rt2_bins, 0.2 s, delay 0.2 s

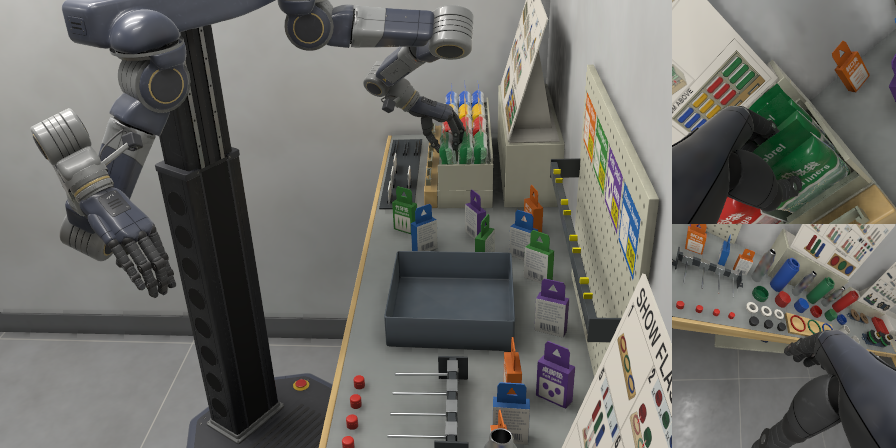R 291 -445 1109, 0 -1 -100, 100 0 0, 96, tips 15 -12 123, 21 106 124, 4 106 125, -13 107 122, -28 104 102. L 226 508 946, 21 14 -97, -87 -43 -25, 23, tips 15 -28 125, 21 -66 126, 4 -66 126, -12 -66 121, -28 -67 109. Base. Camera 1200 -979 1708, -60 64 -48, 76 64 -9

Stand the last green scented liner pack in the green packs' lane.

0 128 128 128 128 128 128 0 128 128 128 128 128 128 128 128 128 128 128 128 128 128 128 128 128 146 123 135 128 165 128 128 128 128 128 128 128 128 128 128 128 128 128 128 128 128 128 128
